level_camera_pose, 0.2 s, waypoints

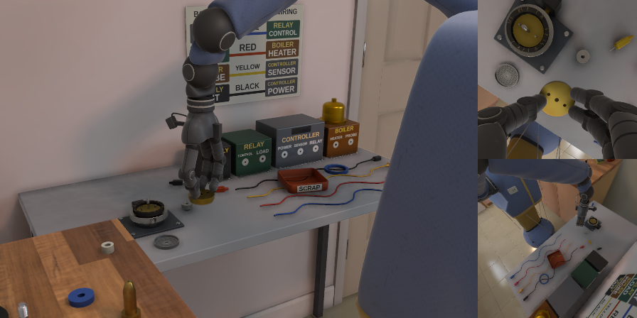R -83 439 1067, -1 100 0, 45 1 89, 33, tips 0 -27 176, 15 28 178, -15 28 178. Camera 1295, 0 33 94, 100 0 0
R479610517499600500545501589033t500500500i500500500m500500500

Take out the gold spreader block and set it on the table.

R481623517499600500546501589018t500526489i500480493m500480493
